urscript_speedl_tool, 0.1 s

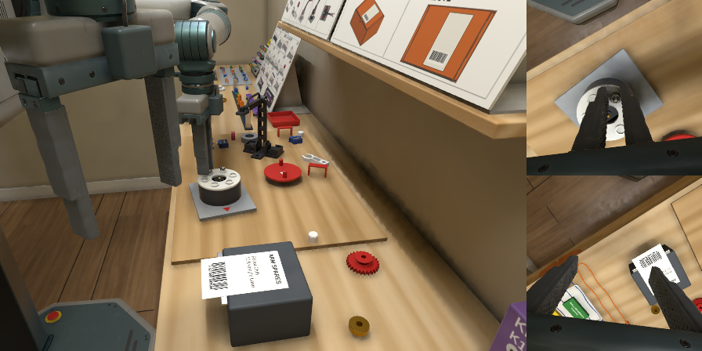R -131 187 306, 0 100 0, 51 0 86, 97. L -127 354 701, 0 100 -1, 17 1 98, 17. Camera 433, 0 47 88, 100 0 0

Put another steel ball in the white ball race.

speedl(in_tool([0.000, 0.000, 0.000, 0.00, 0.00, 0.00]), a=5) # right
rq_move(62) # right
speedl(in_tool([0.005, 0.003, -0.103, 0.00, 0.00, 0.00]), a=5) # left
rq_move(204) # left
